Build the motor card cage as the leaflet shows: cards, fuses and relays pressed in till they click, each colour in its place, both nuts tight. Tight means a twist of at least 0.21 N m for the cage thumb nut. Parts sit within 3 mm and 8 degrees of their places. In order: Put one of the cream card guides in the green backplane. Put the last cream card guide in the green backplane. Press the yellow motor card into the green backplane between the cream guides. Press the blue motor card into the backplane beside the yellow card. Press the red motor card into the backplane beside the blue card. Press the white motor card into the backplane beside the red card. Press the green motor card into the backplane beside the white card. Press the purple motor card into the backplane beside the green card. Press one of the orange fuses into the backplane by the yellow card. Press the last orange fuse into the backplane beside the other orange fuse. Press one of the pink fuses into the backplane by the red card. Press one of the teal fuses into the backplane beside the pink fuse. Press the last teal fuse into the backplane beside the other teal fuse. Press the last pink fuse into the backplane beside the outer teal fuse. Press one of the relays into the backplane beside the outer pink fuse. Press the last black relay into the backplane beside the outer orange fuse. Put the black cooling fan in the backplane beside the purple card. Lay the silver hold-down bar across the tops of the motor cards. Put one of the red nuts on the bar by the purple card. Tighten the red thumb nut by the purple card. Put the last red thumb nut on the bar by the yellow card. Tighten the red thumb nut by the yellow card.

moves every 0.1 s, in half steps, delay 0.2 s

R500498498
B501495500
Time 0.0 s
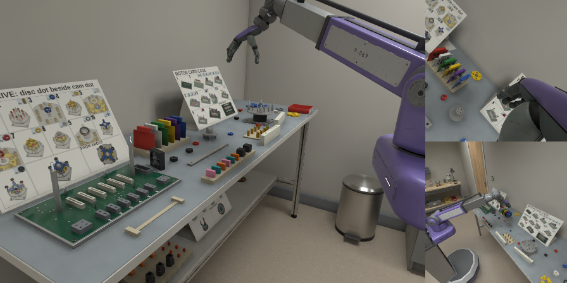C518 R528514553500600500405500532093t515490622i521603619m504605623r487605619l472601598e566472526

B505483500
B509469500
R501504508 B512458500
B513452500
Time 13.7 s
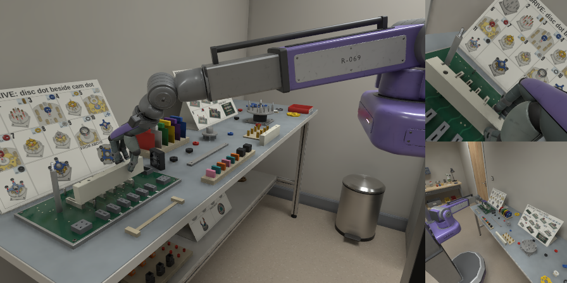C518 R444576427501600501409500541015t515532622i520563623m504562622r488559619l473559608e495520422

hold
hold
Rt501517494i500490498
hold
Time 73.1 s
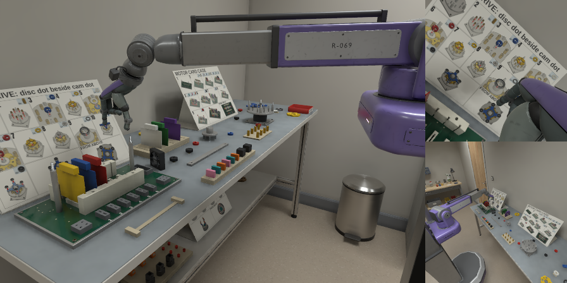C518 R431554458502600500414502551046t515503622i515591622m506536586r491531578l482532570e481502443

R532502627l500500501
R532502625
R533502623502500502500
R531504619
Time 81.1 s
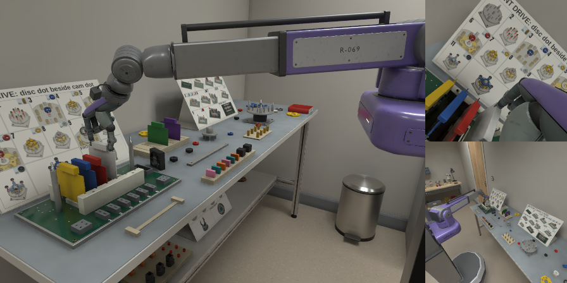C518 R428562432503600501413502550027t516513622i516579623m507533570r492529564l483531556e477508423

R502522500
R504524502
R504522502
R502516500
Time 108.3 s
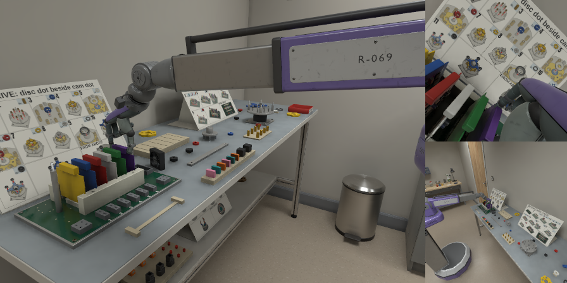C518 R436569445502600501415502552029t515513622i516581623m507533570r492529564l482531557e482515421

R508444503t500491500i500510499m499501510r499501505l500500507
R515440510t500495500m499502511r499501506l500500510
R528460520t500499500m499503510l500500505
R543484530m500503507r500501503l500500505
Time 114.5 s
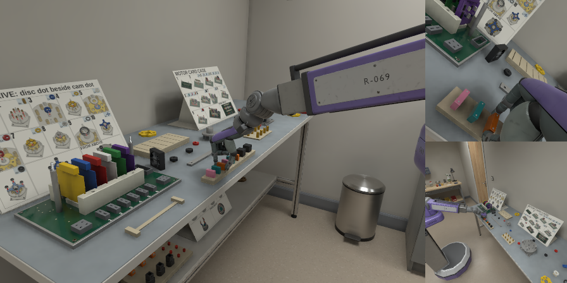C518 R507588465500600501414500551007t515527622i516565623m506533578r492529570l484530561e547530434

R487424488m500499496r500499496
R475424475
R459444458i503483496m500500497r500500497l500501499
R443468444
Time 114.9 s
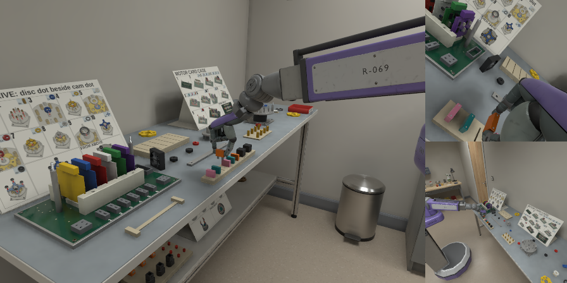C518 R506575463500600501414500551006t515527622i515566623m507532574r492528567l483530558e547521433

R425488428
R414498416m500501498r500500497
R411500412
R409500410
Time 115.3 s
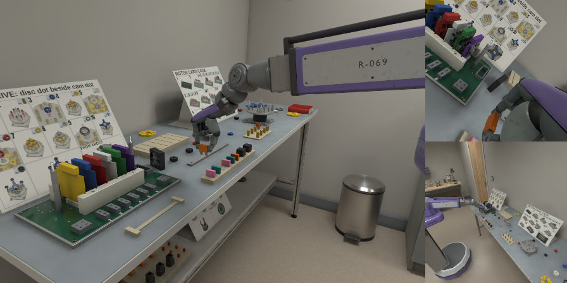C518 R491569450501600501414500551007t515527622i516566623m507532571r492528565l483531557e537515423

R411500410
R409500410
R411500412
R409500412
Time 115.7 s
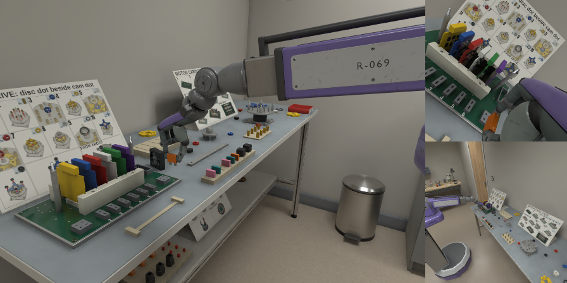C518 R471570430501600501414500551007t515527622i516566623m507533570r492528564l483531557e520515407

R409500412
R414502416
R421506421
R437522438
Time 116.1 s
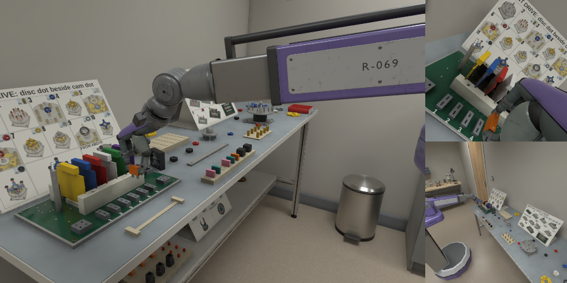C518 R451570411501600501414500551007t515527622i516566623m507533570r492528564l483531557e502515392

R457542456
R477552475
R491550489498500500500
R498534500
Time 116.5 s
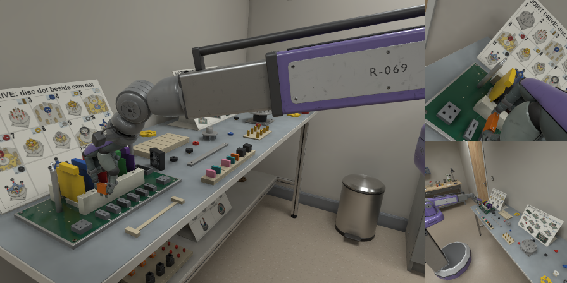C518 R438577398501600501414500551007t515527622i516566623m507533570r492528564l483531557e489520381

R502514502
hold
hold
Rt503517495r499501498
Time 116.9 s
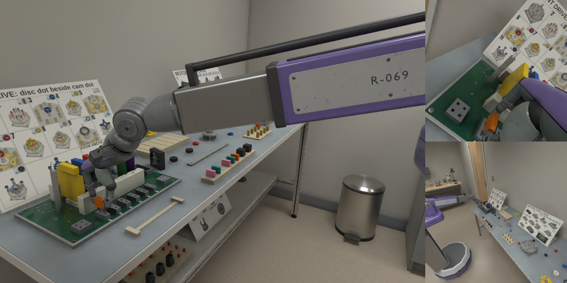C518 R438583397501600501414501551007t515527622i516566623m507533570r492528564l483531557e487527380

hold
hold
hold
R504496502502500502500
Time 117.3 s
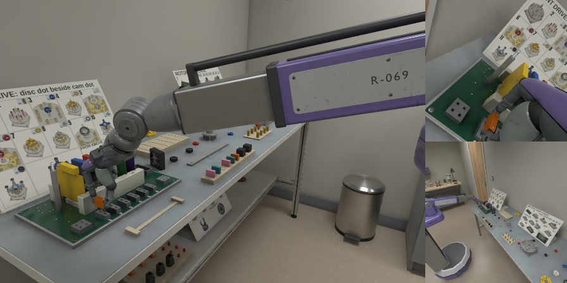C518 R438583397501600501414500551007t516527622i516566623m507533570r492529564l483531557e487527380

R504496502501502504500
R504500501501504504500
R504504501
R502508500
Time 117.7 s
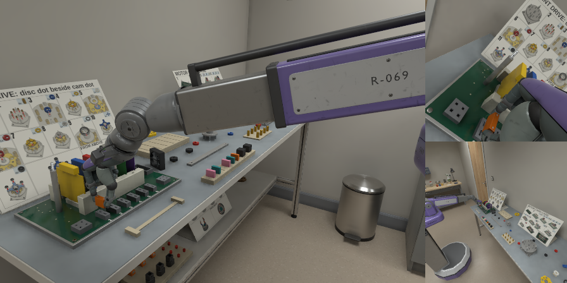C518 R438583398499600501415498552007t516527622i516566623m507533570r492529564l483531557e488527380

R502510502
R502510500
R502506500
hold
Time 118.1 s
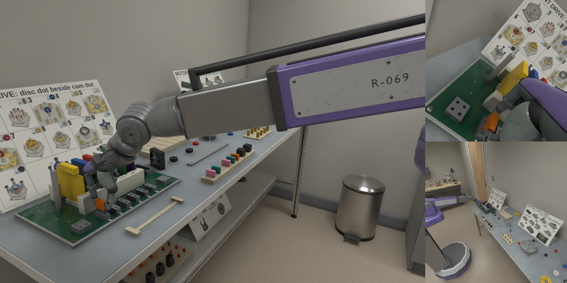C518 R438585398498600502415498552007t516527622i516566623m507533570r492529564l483531557e488529380

hold
Rt503523492i503477493m500500501r500500499
Rt504533485i505466487
R502504500
R502508500t505534484i506465486
R502512500m500500499
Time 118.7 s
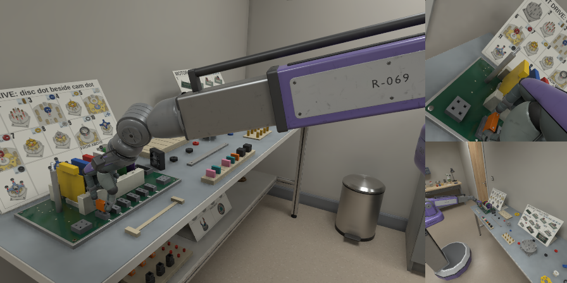C518 R438585398498600502415498552006t516527622i516565623m507533571r492529564l483531557e488529380

R502514502
R502516502
R502520502
R502522500
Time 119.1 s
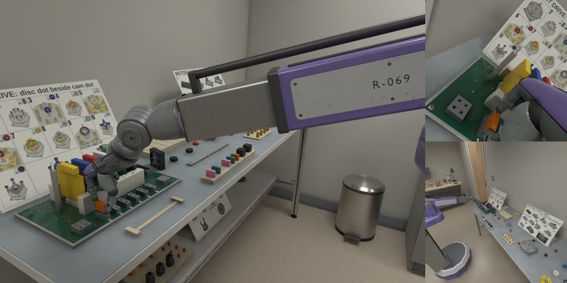C518 R438586398498600502415497552006t516528621i515565623m507533570r492529564l483531557e488530380

R502516502
R502516502t504533485
hold
hold
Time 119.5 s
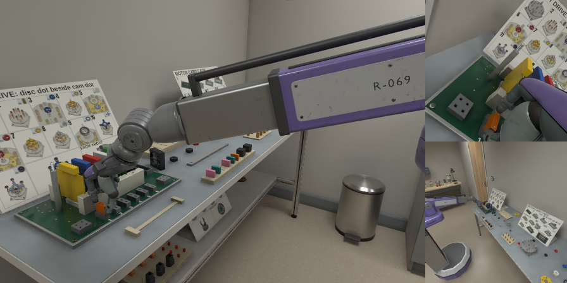C518 R438588398498600502415497552006t515528621i515566623m507533570r492529564l483531557e488531380

R502514502t502521493i504477494
R502510502t500504499i500496499r500500499l501500500
R502508502t500499500i500501500r500500501l499500500
R502506502r499500500l500500501
R502502502t500500499r500500499l500500501
R502492500t500500499i500501500r500500499l501500500
R502474500t500497500i500504500
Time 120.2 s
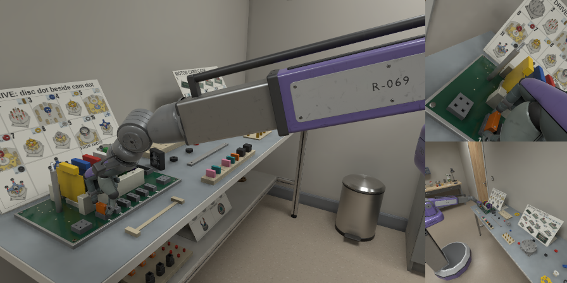C518 R438588398498600502415498552009t515526621i515568623m507533570r492529565l482531557e488532380

R504452502t500494501i500508500m500500503r500501504l500501504
R509436509i500506500m499502511r500501506l500501506
R520434521t500497501i500503500m499501507l500501510
R539450541m499502510r499501508l500500506
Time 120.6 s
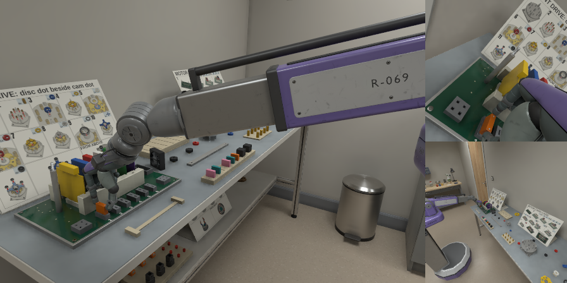C518 R438583398498600502415498553014t515523621i515572623m507533570r492529565l483531557e488527380

R557470562m500502507r499501507
R575488578m500502507r499501505l500501502
R585498590m500501503r500501503l500501505
R588502596500498498500m500501502
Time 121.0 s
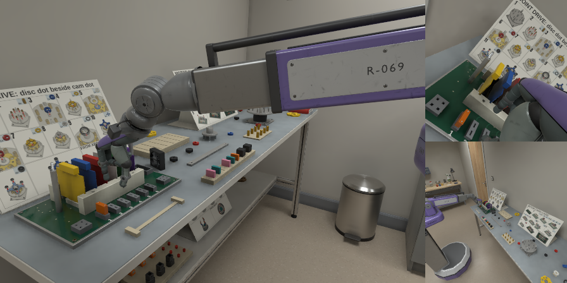C518 R446572406498600502415498552020t515520622i515575623m506535583r492530575l482531566e496518386

R590502598
R590502596
R589502594
R589500594
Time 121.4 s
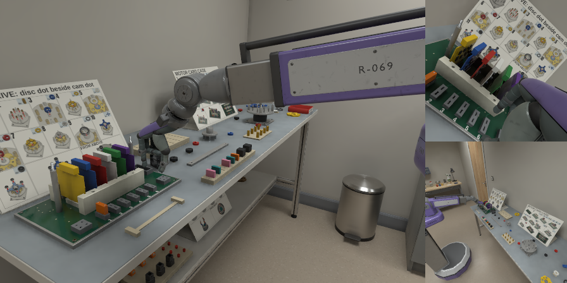C518 R465573427499600501414498551020t515520622i515575623m506536586r492531578l482532570e513518403

R588500596500500498500
R588502596
R589502594
R587502594500500498500
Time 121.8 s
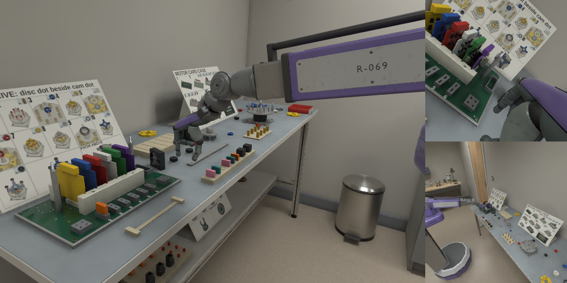C518 R484573447499600501414499551021t515520622i515575623m506536586r492531578l482532570e529518420

R588502596
R587502594
R584502587
R569510573500500498500
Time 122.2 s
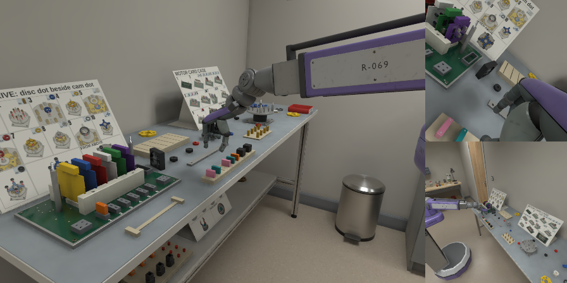C518 R504574468499600501414499551021t515520622i515575623m506536586r492531578l482532570e544519437

R549522555
R528532532
R513536512
R506524503
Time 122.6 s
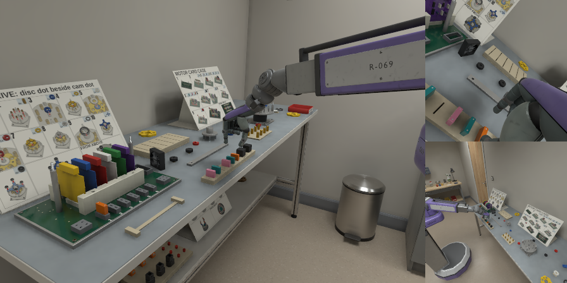C518 R519577485500600500414500551021t515520622i515575623m506536586r492531578l482532570e556521452

R500506500500500500500
R500500498
hold
hold
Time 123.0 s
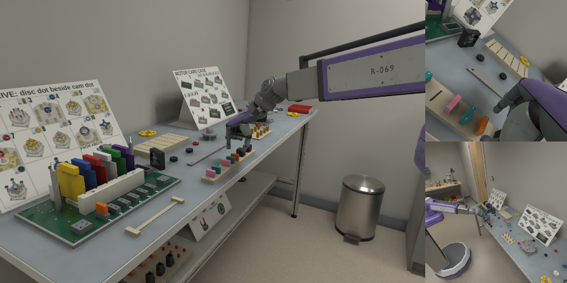C518 R520582486500600500414500551021t515520622i515575623m506536586r492531578l482532570e557525454

hold
R498498498
R498500498
R498500498
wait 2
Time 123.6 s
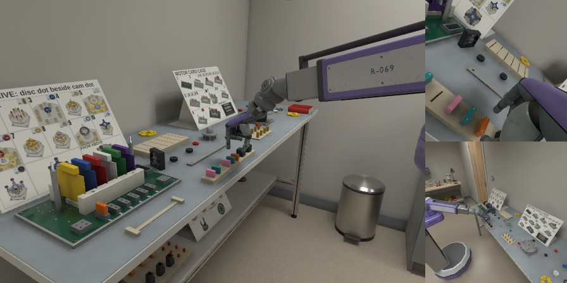C518 R520582486500600500414500551021t515520622i515575623m506536586r492531578l482532570e557525453

hold
R500512498
R501524496
R501526496
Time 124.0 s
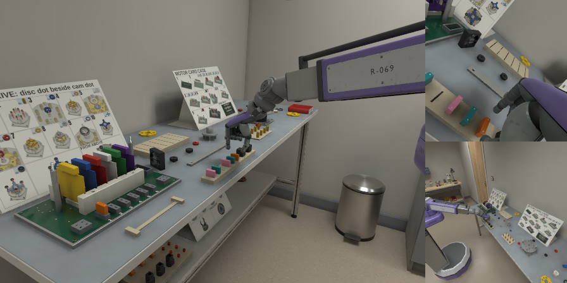C518 R520582486500600500414500551021t515520622i515575623m506536586r492531578l482532570e557525453

R500522498
R500514500500502500500
hold
hold
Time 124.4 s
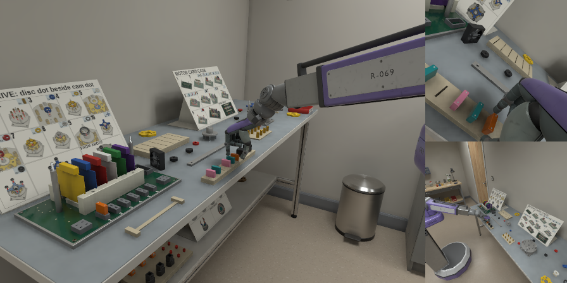C518 R520588485500600500414500551021t515520622i515575623m506536586r492531578l482532570e556530453

hold
R502500498t500504500i500493500
R500504498t500506500i500491500
Ri500492500
R500500500t500505500i501494499
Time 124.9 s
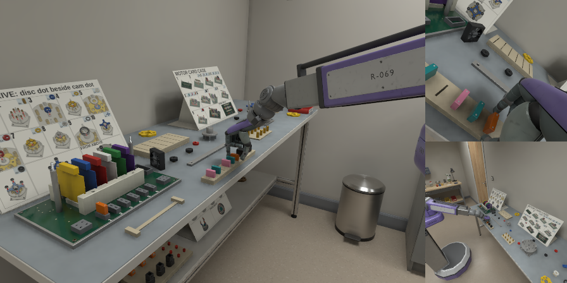C518 R520589485500600500414500551015t515523622i515569623m506536586r492531578l482532570e556531453

Rt500504500i500499500
Rt500502499i500497499
Rt500509497i501489498m500499498r500500497l501500499
Rt501515495i502482496m500498496r500499496l501499496
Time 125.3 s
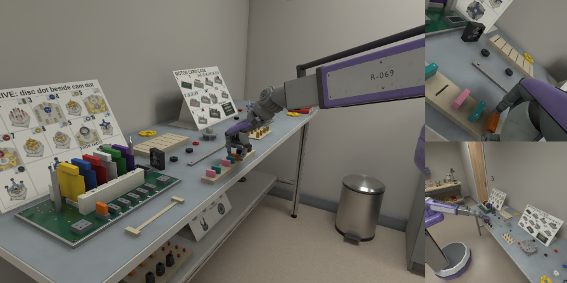C518 R520589485500600500414500551011t515526622i515568623m506536586r492531578l482532570e556531453

Rt502517494i503480495m500498496r500499496
Rm500498496r500499496l501499496
Rm500498496r500499496l502500496
Rt501516495m500499496r500499496
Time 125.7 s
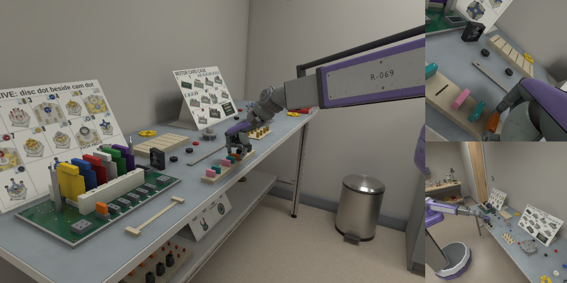C518 R520589485500600500414500551008t515527621i515566623m506534582r492530574l483531566e556531453

Rm500499496r500499496l501500496
R502494498m500499496r500499496l500499496
R502476498m500499496r500499496l500499496
R500454498m500499496r500499496l500500497
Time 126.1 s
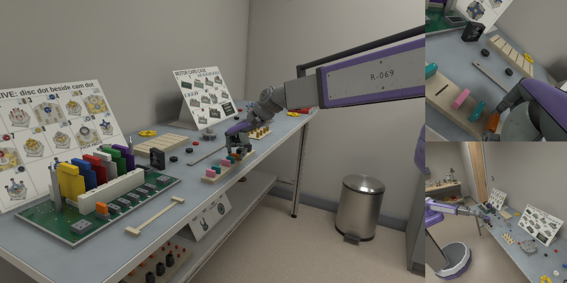C518 R520589485500600500414500551007t515527622i515566623m507533578r492529571l484531561e556531453

R493434491m500499496r500500496
R482422480
R466432463m500500497r500500497
R448456447
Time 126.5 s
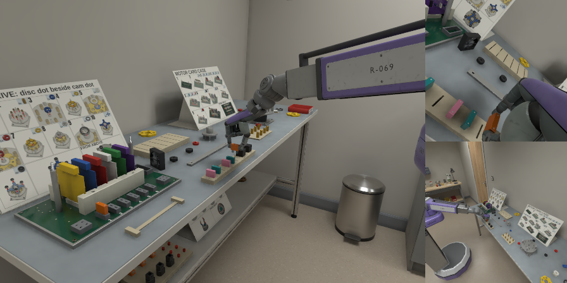C518 R518575483500600500414500551007t515527622i515566623m507532573r492528566l483531557e555520450

R431478427
R418492413
R415498410
R413500408
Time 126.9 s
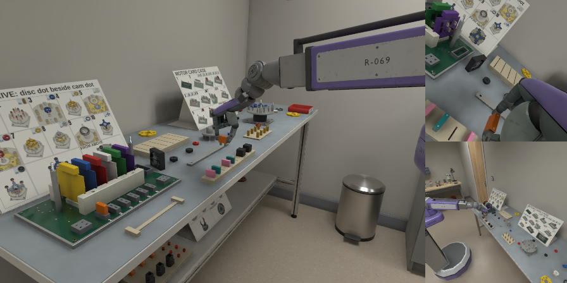C518 R506569471501600500414500552007t515527622i515566623m507532571r492528565l483531557e548515441

R413500408
R411500406500498502500
R413500408
R413500408
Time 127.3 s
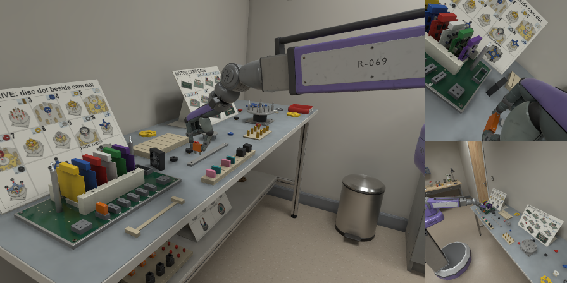C518 R487570451501600501414500552007t515527622i515566623m507532571r492528565l483531557e532515425

R411500408
R411500406
R413500406
R415500408
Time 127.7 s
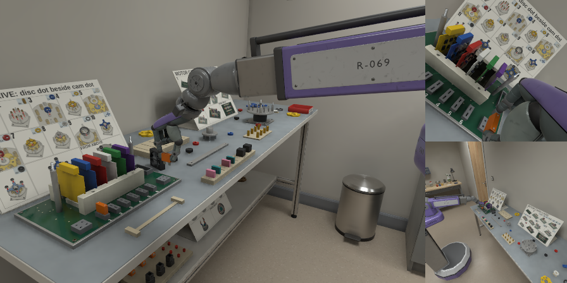C518 R467570431501600501414500551007t515527622i515566623m507532571r492528565l483531557e516515409

R420504415
R429512424
R447532443
R466548463
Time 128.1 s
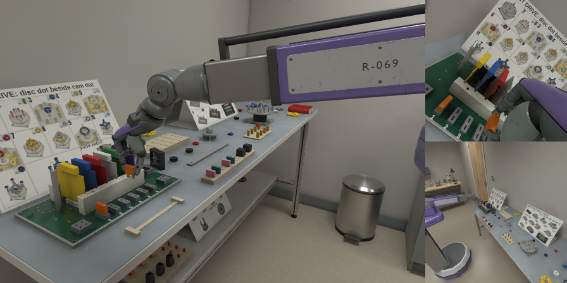C518 R447572410501600501414500551007t515527622i515566623m507532571r492528565l483531557e496517390

R484552482
R495544493500500500500
R500524500
R502506500
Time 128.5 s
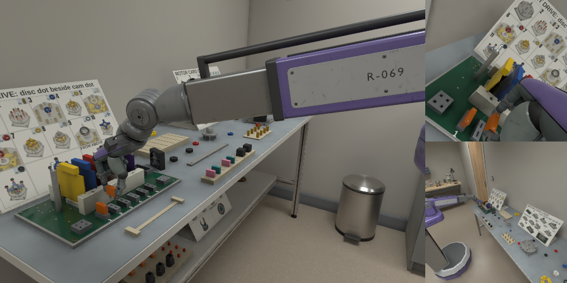C518 R442581404500600501414500551007t515527622i515566623m507532571r492528565l483531557e491524386

hold
hold
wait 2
R504498502
hold
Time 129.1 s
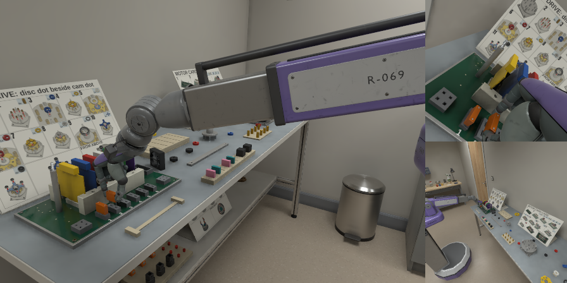C518 R442583404501600501414500551007t515527622i515566623m507532571r492528565l483531557e491527386

hold
R502498502
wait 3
R502500500500502502500
R500502500
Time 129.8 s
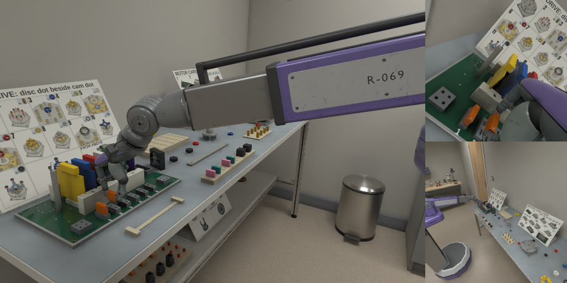C518 R442583405501600501414500551007t515527622i515566623m507532571r492528565l483531557e491527386

R500506500
R502508500
R502508500
R502508500
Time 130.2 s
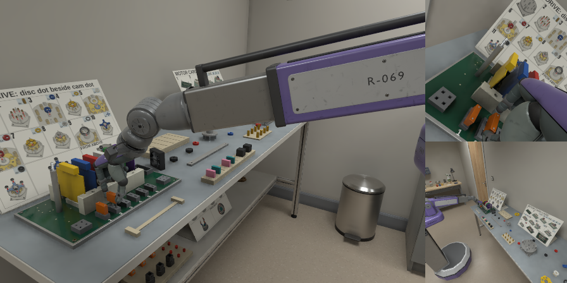C518 R442584404500600501414499552007t515527622i515566623m507532571r492528565l483531557e491528386

R502508500
hold
hold
R502502502
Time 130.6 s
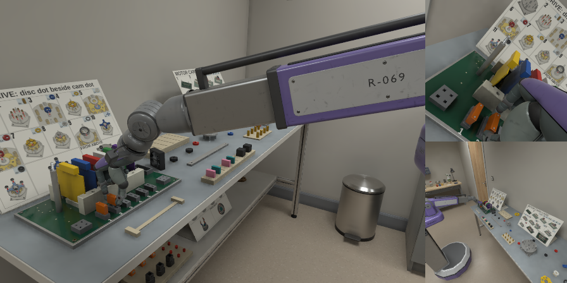C518 R442586404500600501414499552007t515527622i515566623m507532571r492528565l483531557e491529386

Rt502517495i503480495m500500499r500501498
Rt503527489i505470490
Rt504532485i507465486
R502504500t504534485i506464485
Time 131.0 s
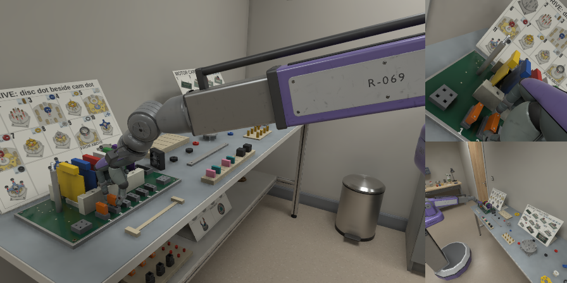C518 R442586404500600501414499552007t515527622i515565623m507532571r492529565l483531557e491529386

R502510500
R502514500i507464485
R502516500
R502520500
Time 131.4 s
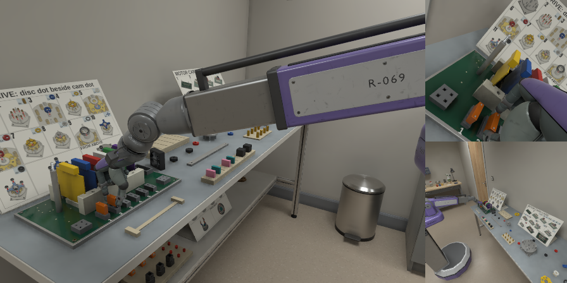C518 R442586404499600501414499552006t515528622i516565623m507532570r492529564l483531557e491530386

R502520502
R502518502
hold
hold
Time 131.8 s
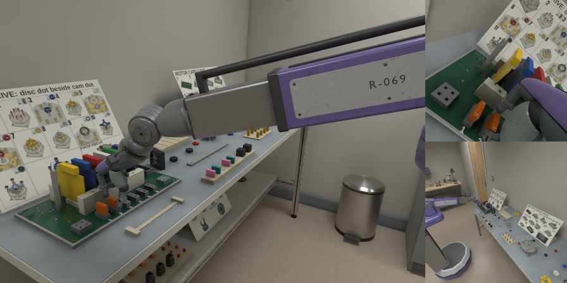C518 R442588404499600501414499552006t515528622i515565623m507532570r492529564l483531557e491531386

R502516502t503530487i505469488
R502512502t501513496i502486497r500500499
R500510500t500499500i499500500r500500499
R500508500i499500500r499500500
R502504502i500501500r499500500
R502494502t500500499r500500499
R502474500t500499500i500502500r500500499
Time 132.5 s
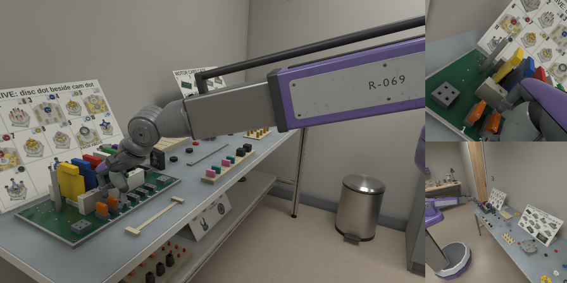C518 R442589404500600501414499552009t515525622i515567623m507532570r492529565l483531557e491531386

R504454502t500495500i500506500m500500503r500500502l500500502
R509438507t500494500i500507500m500501506r499501507l500500506
R520436515t500496500m500501506r499501505l500501509
R540452531t500499500m500503510l500500506
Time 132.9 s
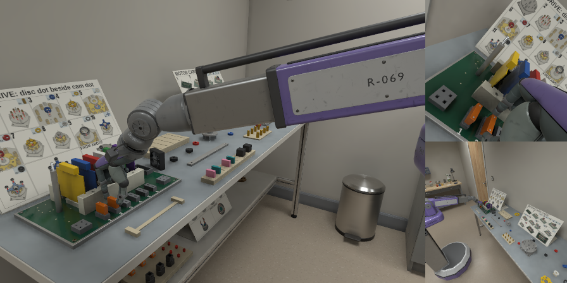C518 R442582405500600501414499552014t515522622i515570623m507532572r492529566l483531558e492524386

R558474548m500502507r500501503
R577490562m499502505r500501503l500500502
R593500576t500501500m499501503r500501503l500501503
R600502581m500501503r500501503
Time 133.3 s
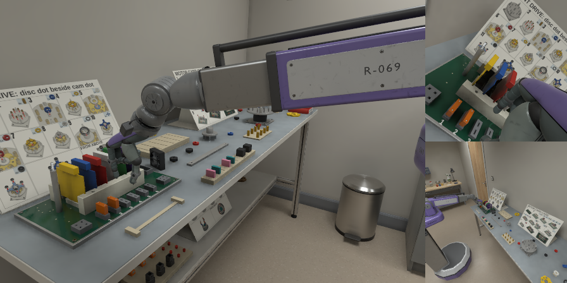C518 R450573411500600501414499552020t515520622i515574623m507534581r492530572l482531564e499519391

R600502581m500501503r500501503l500501502
R600502581m500501503l500501502
R600504581500500498500l500501504
R597504579500498498500r500500501
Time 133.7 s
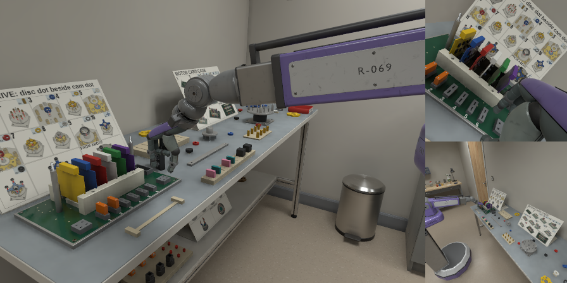C518 R470574428499600500414499552020t515520622i516574623m506536585r492531576l482532567e518518404

R591504574l500500502
R577510562
R557520546
R531532526
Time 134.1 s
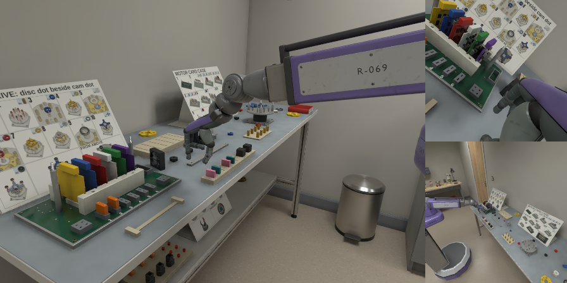C518 R492575445499600500414499551020t515521622i516574623m506536587r492532578l482532570e536519417

R513536510
R504522502
hold
hold
